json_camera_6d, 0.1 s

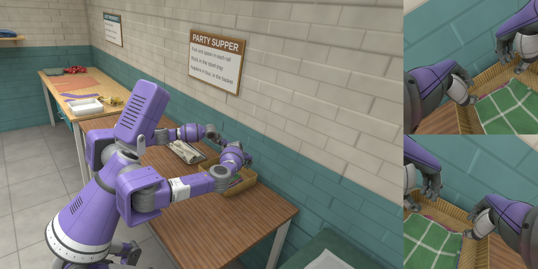R 238 189 1470, -6 81 59, 81 -31 50, 26, tips 15 26 125, 21 67 126, 4 67 125, -12 68 122. L 163 138 1553, 8 91 40, -86 27 -44, 26, tips 15 -26 124, 21 -68 126, 4 -67 125, -13 -68 122. Base. Camera 937, 7 -88 -46
{"right": {"position": [0.238, 0.189, 1.470], "rotation": [-0.585, -0.505, 0.634, 0.809, -0.309, 0.500], "gripper": 0.026, "thumb": [0.015, 0.026, 0.125], "index": [0.021, 0.067, 0.126], "middle": [0.004, 0.067, 0.125], "ring": [-0.012, 0.068, 0.122]}, "left": {"position": [0.163, 0.138, 1.553], "rotation": [0.508, 0.313, -0.803, -0.858, 0.267, -0.438], "gripper": 0.026, "thumb": [0.015, -0.026, 0.124], "index": [0.021, -0.068, 0.126], "middle": [0.004, -0.067, 0.125], "ring": [-0.013, -0.068, 0.122]}, "base": [0.000, 0.000, 0.000]}

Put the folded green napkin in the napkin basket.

{"right": {"position": [0.227, 0.174, 1.443], "rotation": [-0.642, -0.472, 0.604, 0.765, -0.338, 0.549], "gripper": 0.027, "thumb": [0.015, 0.026, 0.124], "index": [0.021, 0.067, 0.126], "middle": [0.004, 0.067, 0.126], "ring": [-0.012, 0.068, 0.122]}, "left": {"position": [0.145, 0.119, 1.533], "rotation": [0.528, 0.342, -0.777, -0.847, 0.282, -0.451], "gripper": 0.026, "thumb": [0.015, -0.026, 0.124], "index": [0.021, -0.068, 0.126], "middle": [0.004, -0.067, 0.125], "ring": [-0.013, -0.068, 0.122]}, "base": [0.000, 0.000, 0.000]}
